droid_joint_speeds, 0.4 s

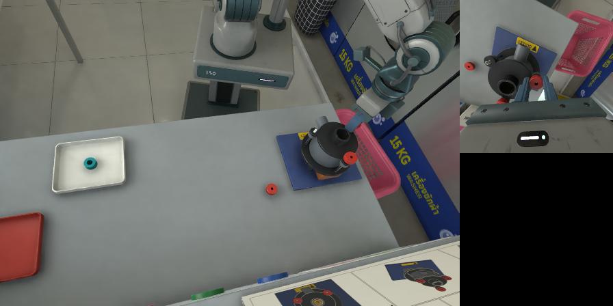R joints -10 24 36 97 -16 64 -173, 459 303 956, 1 0 -100, -69 73 0, 26. Torso joints 416. Camera 844 -38 1463, -46 7 -88, -6 99 11

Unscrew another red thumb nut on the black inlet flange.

[0.01, -0.01, 0.00, 0.02, 0.00, -0.02, -0.01, 0.62, 0.000]
